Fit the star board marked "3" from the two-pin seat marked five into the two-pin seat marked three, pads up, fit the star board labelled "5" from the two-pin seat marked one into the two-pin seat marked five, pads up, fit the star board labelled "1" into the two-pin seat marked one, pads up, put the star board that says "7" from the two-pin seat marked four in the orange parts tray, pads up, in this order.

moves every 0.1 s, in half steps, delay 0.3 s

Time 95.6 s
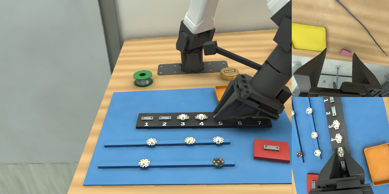C531 R524599393446584505508500600019 L662576363500600500600500492075

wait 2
R502498499499500498500
R502484499
R493474495499506498500
R474468487500514500500
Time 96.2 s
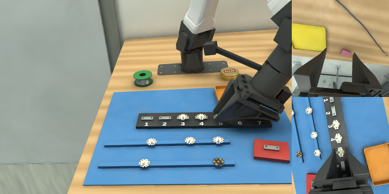C531 R524599393445584505508500600029 L662576363500600500600500492075

R456474474502524499500
R444484460502532499500
R439496452502538499500
R438500450502538499500
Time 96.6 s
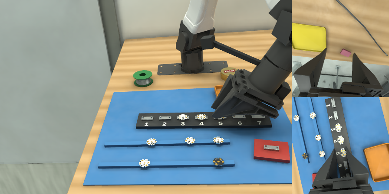C531 R522595391446584507514500599029 L662576363500600500600500492075

R445508455502534499500
R461522467502526499500
R479526482502516499500
R492518493
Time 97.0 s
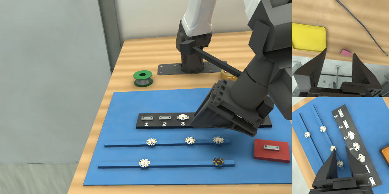C531 R512594383449584518533500594029 L662576363500600500600500492075

hold
hold
R500502500499502498500
hold
